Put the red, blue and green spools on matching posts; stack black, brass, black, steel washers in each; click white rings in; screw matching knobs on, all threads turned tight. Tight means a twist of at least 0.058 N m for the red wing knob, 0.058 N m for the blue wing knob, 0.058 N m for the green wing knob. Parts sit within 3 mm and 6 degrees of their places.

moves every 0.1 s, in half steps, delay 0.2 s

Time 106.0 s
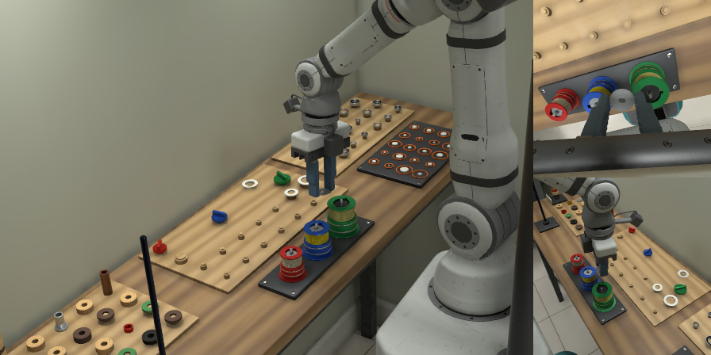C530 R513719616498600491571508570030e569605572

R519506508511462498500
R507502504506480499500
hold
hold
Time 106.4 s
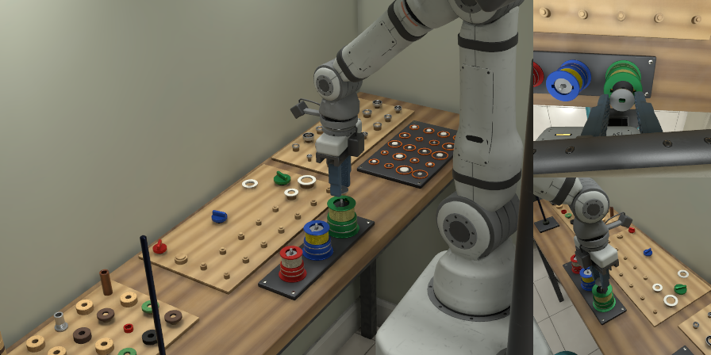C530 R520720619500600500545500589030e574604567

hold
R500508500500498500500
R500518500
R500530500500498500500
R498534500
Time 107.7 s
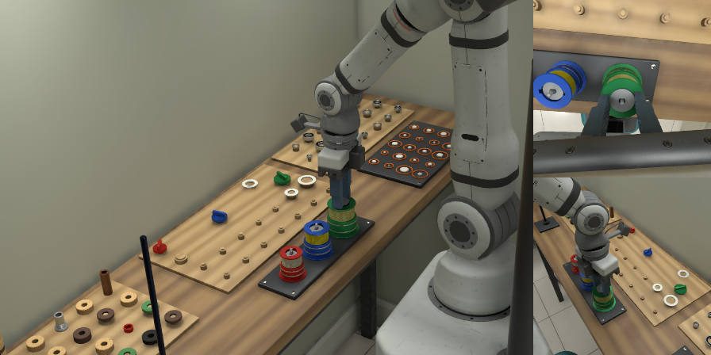C530 R520727618500600500544500590037e570605571

R500500500
R500488500
R497476504
R483472525
R464480550
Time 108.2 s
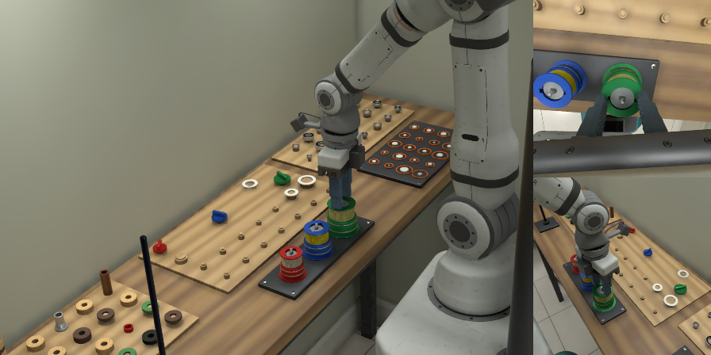C530 R520725619500600500544500590038e571605570

R441498580
R428516596
R424532603
R428540598
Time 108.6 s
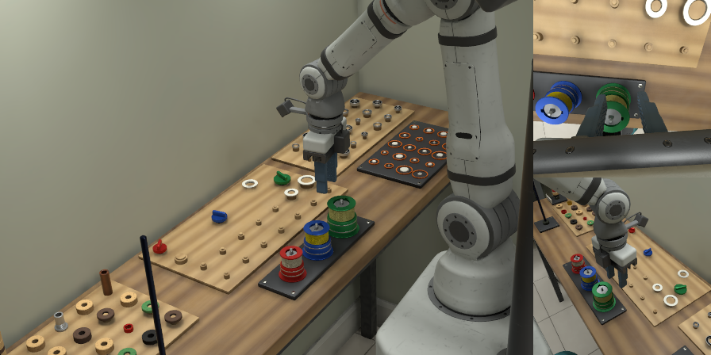C530 R510724632500600500544500590038e561607581

R441538580500500500500
R455534562
R472524539
R484514521
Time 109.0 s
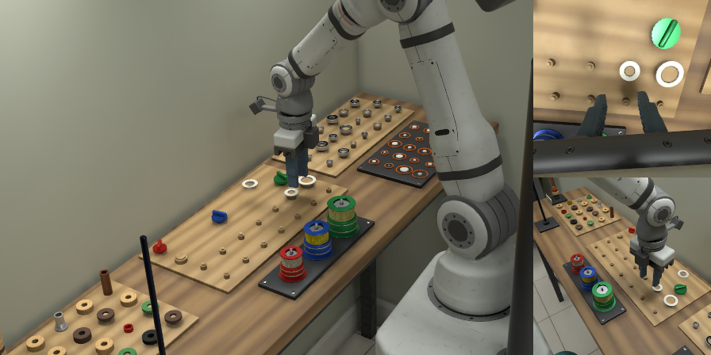C530 R498732649500600499544501590038e547613596

R494506509
hold
R500500500
hold
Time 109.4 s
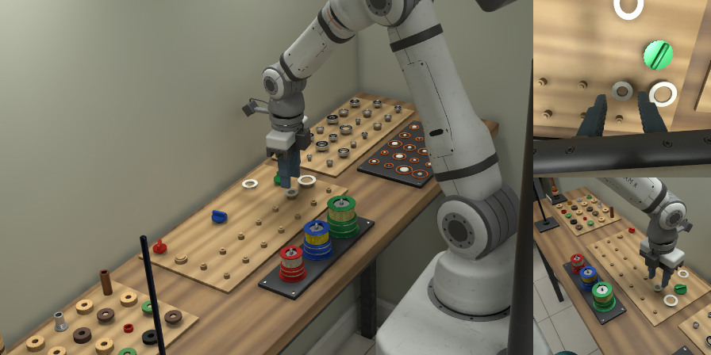C530 R496734652500600500544500590038e545615599

hold
hold
R500510500
R502520500
R500530500
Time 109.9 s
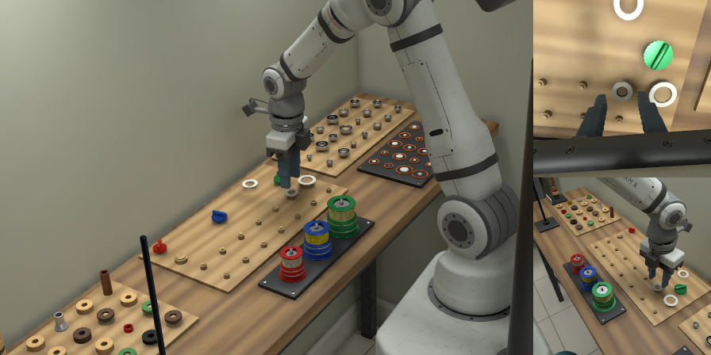C530 R496734652500600500544500590038e545615599

R500532500
R500526498
R500516500
hold
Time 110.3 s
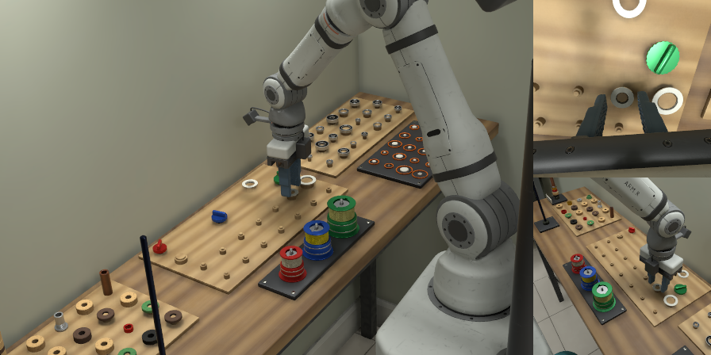C530 R496740652500600500544500590038e542617602

hold
hold
R500500500500500500488
hold
hold
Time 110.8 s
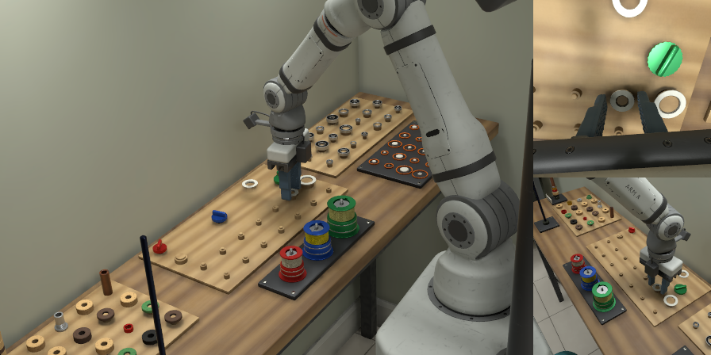C530 R496741652500600500544500590038e542617602

hold
R500496500
R500488500
R500474498500500500496
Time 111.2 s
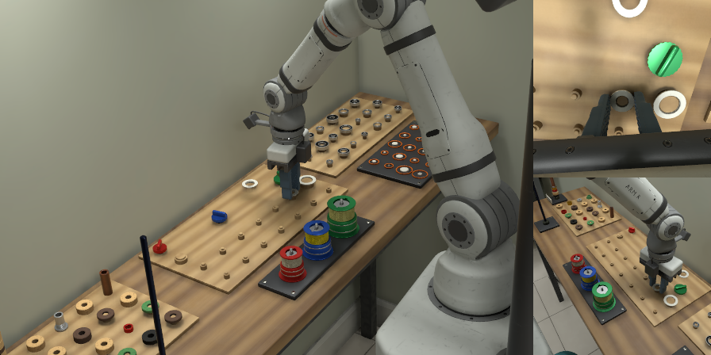C530 R496741652500600500544500590029e542617602

R501456486
R500444467
R501442435
R500448408
